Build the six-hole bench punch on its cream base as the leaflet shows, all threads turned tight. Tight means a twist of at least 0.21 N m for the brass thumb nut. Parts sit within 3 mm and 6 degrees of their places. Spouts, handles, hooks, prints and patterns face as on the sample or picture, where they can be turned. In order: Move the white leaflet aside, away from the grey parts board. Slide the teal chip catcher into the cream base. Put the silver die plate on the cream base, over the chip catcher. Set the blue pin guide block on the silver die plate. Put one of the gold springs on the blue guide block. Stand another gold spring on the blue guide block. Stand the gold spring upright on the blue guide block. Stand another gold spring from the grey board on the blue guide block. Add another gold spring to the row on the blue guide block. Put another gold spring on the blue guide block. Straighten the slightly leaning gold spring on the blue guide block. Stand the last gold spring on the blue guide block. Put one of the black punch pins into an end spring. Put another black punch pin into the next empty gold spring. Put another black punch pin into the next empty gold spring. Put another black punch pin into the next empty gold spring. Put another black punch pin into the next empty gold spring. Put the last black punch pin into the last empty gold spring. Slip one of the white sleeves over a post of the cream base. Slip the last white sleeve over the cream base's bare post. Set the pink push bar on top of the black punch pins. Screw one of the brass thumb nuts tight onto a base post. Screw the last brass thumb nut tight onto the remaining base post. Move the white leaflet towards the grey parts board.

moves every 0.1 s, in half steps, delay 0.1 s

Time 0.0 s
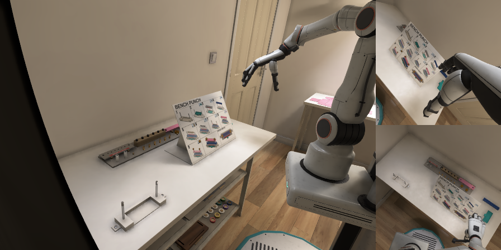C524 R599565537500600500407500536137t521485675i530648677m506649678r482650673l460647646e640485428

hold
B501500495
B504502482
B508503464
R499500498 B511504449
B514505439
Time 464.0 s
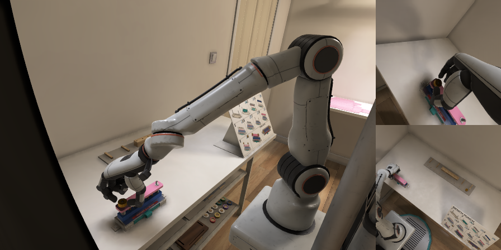C524 R456630382500600500403500526019t524538655i524595657m509562605r486557594l469555585e576511390

Ri500495500
Rt500502500i500495500
Ri500495500
Rt500497499i500499499
Rt500502498i501496497m500500498r500500498l501500499
R503500500t501506497i502492496m500500495r500500496l501501496
Rt501510496i502489495r500500496
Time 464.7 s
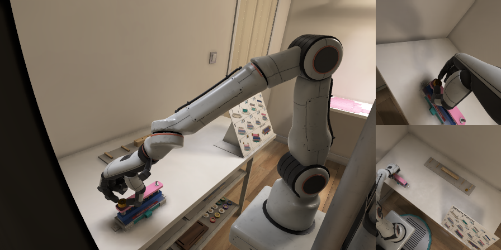C524 R456630382500600500403500525012t524542654i525589656m509562605r486557593l470555584e576511390

Rt501508497m500500495r500500496l501501496
R504500501500508500500t501510497i501489496m500500495r500500496l501501496
R504500501500524500500r500500496
R504500501500542500500i502489496m500500496r500501496l500501497
R504500501502560501500m500500496r500501496l500501497
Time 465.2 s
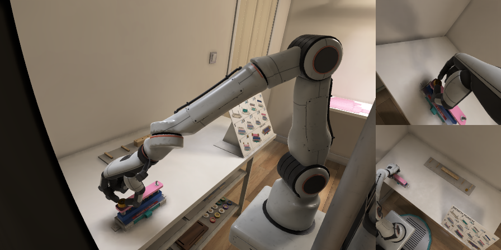C524 R455630382500600500405500530009t524544654i525587656m509562597r486557587l470557578e576511389

R504500501502570501500m500500496r500501496l500501497
R504500501501574498500m500500496r500501496l500501497
R503502500501576498500
R504502498501578498500m500502498r499502498l500501498
R504502498501576498500
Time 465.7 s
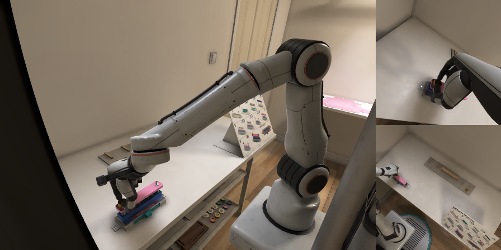C524 R456630382499600499438500579009t524544654i525587656m509562591r486558581l469558574e566515383

R503502500501576498500
R503502500501576498500m500501499r500502499
R503502500500576500500
R501502498498576499500
R501502498498578499500
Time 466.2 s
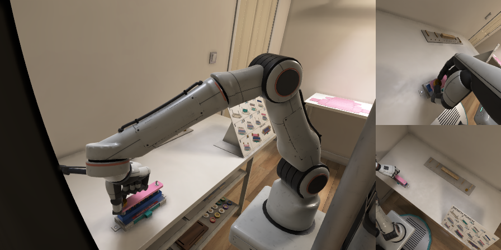C524 R456630382499600500505500600010t524544654i525587656m509564589r486561580l469559572e548524377

R501502498498576499500
R501502498498576499500
R501502498498576499500
R501502498498576499500
R501502498498576499500
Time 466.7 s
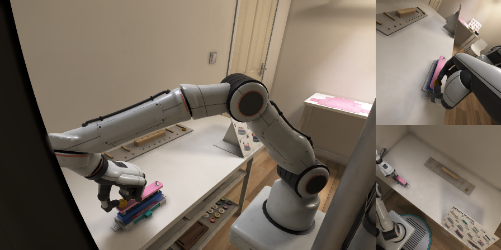C524 R456630381499600501575500566010t524544654i525586656m509564589r486561580l469559572e532537378

R501502498498578499500
R500502500497576500500
R500502500499576502500
R500502500499576502500
R500502500497576500500
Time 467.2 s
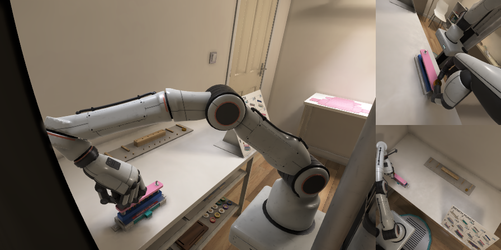C524 R456630381500600501600500501010t524544654i525586656m509564589r486561580l469559572e524546385

R500502500497564500500
R500502500497550500500
R500500500499532502500
R502500501499514502500
hold
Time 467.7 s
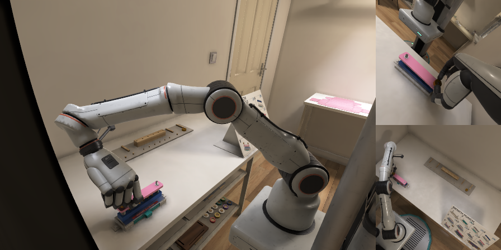C524 R456630381501600501588500452010t524544654i525586656m509564589r486561580l469559572e525544392

hold
Rt501505498i501495498
R502502501499500502500t500499500i500499500
Ri500501500
Rt500498500i500502500
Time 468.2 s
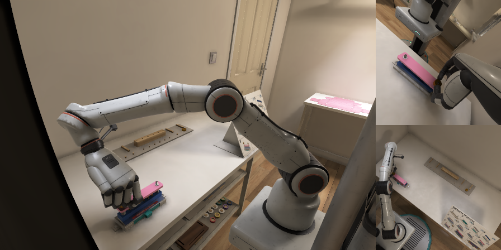C524 R456630381500600500586500449011t524543654i525587656m509564589r486561580l469559572e525544393

Rt500498500i500503500
Rt500497500i500503500
R502498501t500495500i499506500m500498506r500497504l501498504
Rt500497500m500497510r500496505l500498504
Rm500497511r500497509l501497508
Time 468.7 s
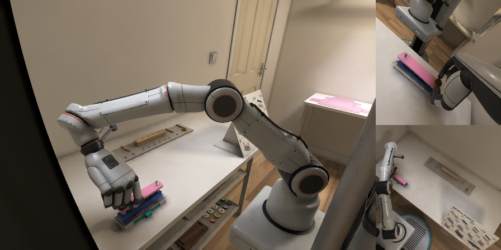C524 R455630381500600500586500449018t524539654i525593656m509563592r486559582l469558574e525544393

Rm500500509r500499505l501498506
Rm500501506r500500504l500500505
Rm500501504r500500503l500500502
R503498500500492500500l500500503
R503498500500476500500r500500503
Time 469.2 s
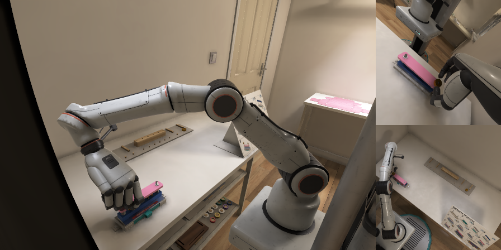C524 R455630381500600500586500449019t524538654i524595656m509562604r486557589l469556582e525544393

R503498500500456500500m500500501r500500503l501500502
R503498500502440501500
R504498498502424501500
R506500499501410498500
R506498499503404500500
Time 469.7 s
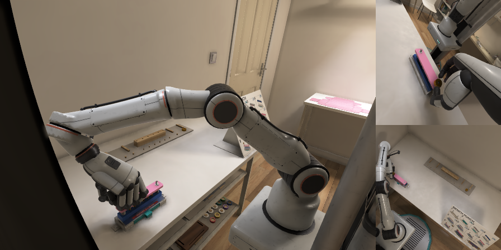C524 R456630381499600499600501491019t524538654i524595656m509562605r486557593l470556584e524545387

R504498501503402500500
R504496501503402500500
R504498501503400500500
R504496501504404501500
R503496500504402501500
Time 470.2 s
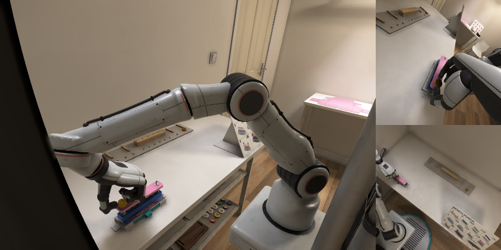C524 R456630381500600499561501579019t524538654i524595656m509562605r486557593l470556584e534536378

R502496501502400501500
R503496502502400501500
R504496501500404503500
R503496500500404503500
R502496501500400503500
